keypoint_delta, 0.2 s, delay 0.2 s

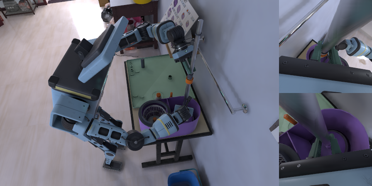R 221 1052 713, 20 71 68, 96 0 -29, 24. L 224 717 720, 39 71 -59, -83 -1 -56, 20. Base. Camera 1959, -6 77 63, 100 7 0

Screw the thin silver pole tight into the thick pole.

R500501498522498495477498508 L546500515423500493397500450 B500500500
